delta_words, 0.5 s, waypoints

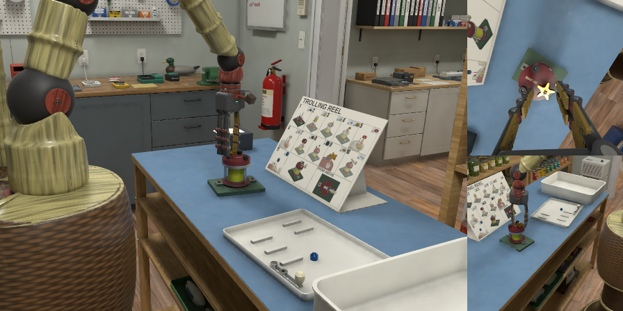R -6 410 1386, 0 100 0, -61 0 -79, 50. Camera 553, 1 30 95, 100 -2 0

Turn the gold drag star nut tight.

R right 0 ccw 30 close 19
